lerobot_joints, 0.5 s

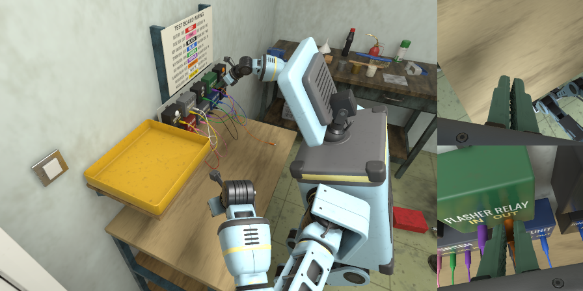R joints 132 51 -102 75 80 -53 28, 722 -391 297, 72 2 -69, 3 -100 0, 11. L joints 118 87 -64 140 -74 83 -164, 352 300 276, 34 -28 -90, -64 -77 0, 4. Torso joints 427. Base. Camera 143 738 981, 34 -67 -66, -89 -46 1
{"right_j1.pos": 132.5, "right_j2.pos": 50.9, "right_j3.pos": -101.6, "right_j4.pos": 75.4, "right_j5.pos": 80.3, "right_j6.pos": -53.0, "right_j7.pos": 27.8, "right_grip.pos": 10, "left_j1.pos": 117.9, "left_j2.pos": 87.4, "left_j3.pos": -64.4, "left_j4.pos": 140.1, "left_j5.pos": -74.2, "left_j6.pos": 82.8, "left_j7.pos": -164.1, "left_grip.pos": 3, "t1.pos": 427.2, "forward.pos": 0.0, "left.pos": 0.0, "turn_left.pos": 0.0}

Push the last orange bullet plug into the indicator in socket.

{"right_j1.pos": 132.4, "right_j2.pos": 50.7, "right_j3.pos": -101.5, "right_j4.pos": 74.8, "right_j5.pos": 80.9, "right_j6.pos": -53.5, "right_j7.pos": 27.2, "right_grip.pos": 20, "left_j1.pos": 117.9, "left_j2.pos": 87.4, "left_j3.pos": -64.4, "left_j4.pos": 140.1, "left_j5.pos": -74.2, "left_j6.pos": 82.8, "left_j7.pos": -164.1, "left_grip.pos": 6, "t1.pos": 427.2, "forward.pos": -0.1, "left.pos": 0.0, "turn_left.pos": 0.0}
